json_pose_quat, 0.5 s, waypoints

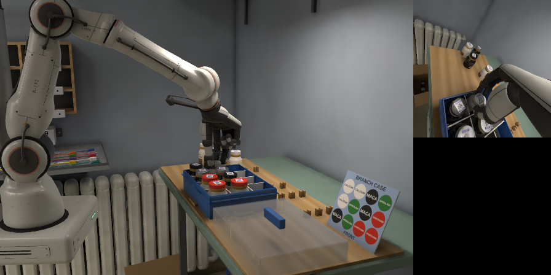R 560 231 108, 1 0 -100, 47 88 0, 41, tips 21 35 176, 34 97 178, 9 97 178, -14 56 93, -30 55 84. Base. Camera 492 -1003 446, 3 98 -21, 100 -3 -1
{"arm": {"position": [0.560, 0.231, 0.108], "rotation": [0.003, 0.243, 0.970, 0.000], "gripper": 0.041, "thumb": [0.021, 0.035, 0.176], "index": [0.034, 0.097, 0.178], "middle": [0.009, 0.097, 0.178], "ring": [-0.014, 0.056, 0.093], "little": [-0.030, 0.055, 0.084]}, "base": [0.000, 0.000, 0.000]}

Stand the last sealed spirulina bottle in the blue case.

{"arm": {"position": [0.571, 0.312, 0.140], "rotation": [0.002, 0.243, 0.970, 0.001], "gripper": 0.048, "thumb": [0.021, 0.032, 0.176], "index": [0.034, 0.101, 0.178], "middle": [0.009, 0.101, 0.178], "ring": [-0.014, 0.057, 0.094]}}
